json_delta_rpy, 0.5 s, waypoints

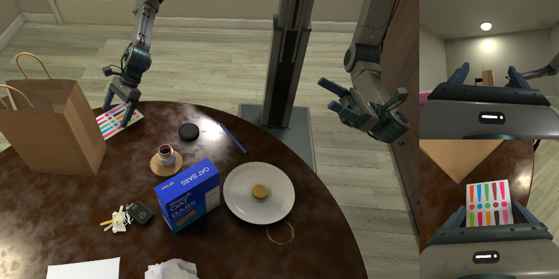R 509 -633 19, 52 -42 -74, -67 -74 -5, 110. L 632 4 275, 0 -87 50, -98 -9 -16, 90. Camera 1231 -203 820, -62 -9 -78, -11 99 -3

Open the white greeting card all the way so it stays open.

{"right": {"position": {"x": 5.4, "y": 4.6, "z": -1.1}, "rotation": {"roll": 0.1, "pitch": 0.0, "yaw": -0.1}}, "left": {"position": {"x": -0.1, "y": -0.6, "z": 0.2}, "rotation": {"roll": -0.2, "pitch": 0.4, "yaw": -0.1}}}
